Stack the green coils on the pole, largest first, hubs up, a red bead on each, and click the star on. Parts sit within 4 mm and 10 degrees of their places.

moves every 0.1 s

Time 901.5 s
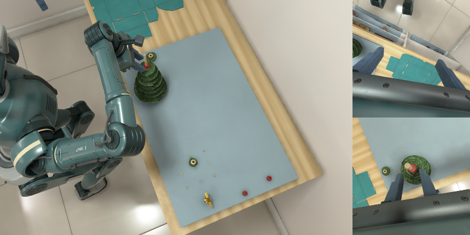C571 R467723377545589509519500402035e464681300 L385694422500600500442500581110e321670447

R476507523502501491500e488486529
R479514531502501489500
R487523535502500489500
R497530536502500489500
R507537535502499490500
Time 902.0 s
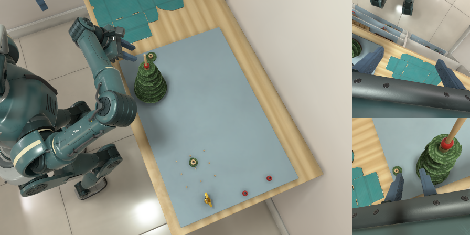C571 R461733394562578511518500402035e458678319 L385694423500600500442500581110e321670447

R513540533502499490500
R517542531502499491500
R518543530502499492500
R519543528502499493500
R518540525502499493500
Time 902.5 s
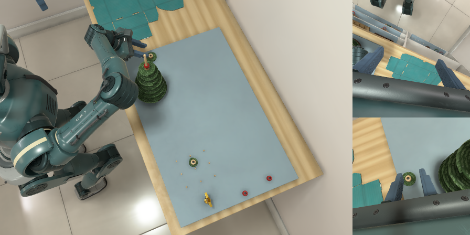C571 R470755409573567514519500402035e457689337 L385694423500600500442500581110e321670447

R514530519501500495500e496518520
R509519512501500497500
R505509506
hold
hold
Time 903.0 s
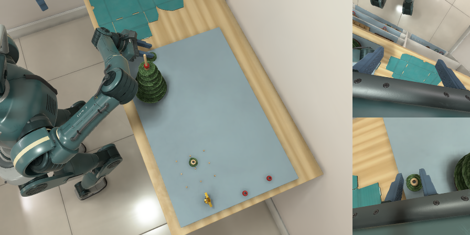C571 R473762414576564514519500402035e456696343 L385694423500600500442500581110e321670447

hold
R500506500500500500494
R500514499
R500517499
R500514500
R500509501
